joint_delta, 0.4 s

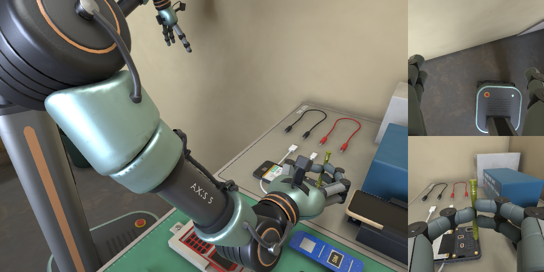R joints -39 45 70 20 58 114, 339 -515 85, 98 20 -3, 20 -98 1, 0, tips 0 -10 130, 12 6 131, -12 7 131. L joints -4 2 129 1 -103 91, 440 241 161, 37 0 -93, 0 -100 0, 126, tips 0 75 145, 12 -74 147, -12 -74 147. Torso joints 794. Base. Camera -73 -733 398, 47 72 -51, 84 -54 0

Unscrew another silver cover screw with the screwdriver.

R453402693912386077500t500516491i500482485m500481484 L500500499500500500500 B500500500
